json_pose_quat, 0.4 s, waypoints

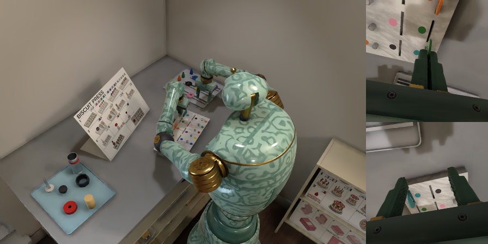R 462 -300 107, 0 10 -99, -99 -16 -2, 60. L 495 -135 103, 3 -26 -97, 98 22 -3, 2. Base. Camera -213 740 1215, 42 -54 -73, -77 -64 2
{"right": {"position": [0.462, -0.300, 0.107], "rotation": [0.039, -0.762, 0.645, 0.034], "gripper": 0.060}, "left": {"position": [0.495, -0.135, 0.103], "rotation": [0.092, 0.619, 0.775, -0.094], "gripper": 0.002}, "base": [0.000, 0.000, 0.000]}

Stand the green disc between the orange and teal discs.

{"right": {"position": [0.457, -0.305, 0.106], "rotation": [0.000, -0.769, 0.639, -0.001]}, "left": {"position": [0.495, -0.134, 0.079], "rotation": [0.096, 0.629, 0.767, -0.085], "gripper": 0.000}}
